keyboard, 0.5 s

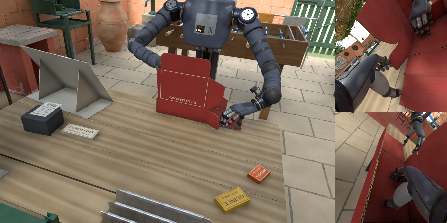R 91 625 1094, 0 100 -1, 82 -1 -58, 68, tips 14 4 124, 22 86 125, 4 88 125, -13 89 122, -27 90 109. L 306 605 906, -36 93 -8, 91 37 21, 69, tips 15 -2 124, 22 -86 125, 4 -86 125, -12 -86 122, -28 -89 109. Base. Camera 1422, 3 52 85, 100 -5 0

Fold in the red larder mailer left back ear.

R> x2 thumb 0 -1 0 L> d30 r20 w78 x14 thumb -2 -6 1 index -1 2 1 middle 0 0 1 little 0 1 1
